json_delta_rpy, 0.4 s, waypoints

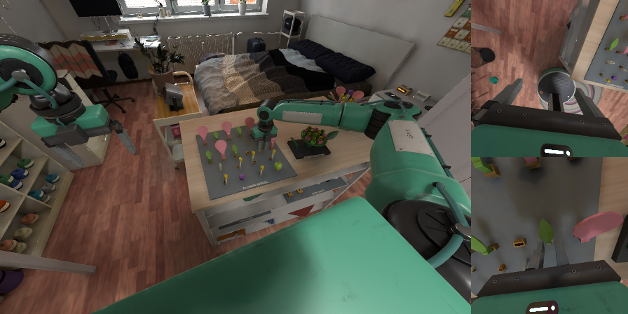R 592 -341 880, -5 1 -100, -6 -100 0, 22. L 502 192 1143, 0 0 -100, 0 -100 0, 110. Base. Camera 137 -19 1448, 60 -24 -76, -36 -93 1

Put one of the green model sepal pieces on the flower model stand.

{"right": {"position": {"x": 0.0, "y": -0.6, "z": -0.9}, "grip": 0.14}, "left": {"position": {"x": -0.1, "y": 0.0, "z": 0.1}, "rotation": {"roll": -0.1, "pitch": 0.0, "yaw": 0.0}}, "base": {"forward": -0.1, "left": 0.0, "turn_left": 0.0}}
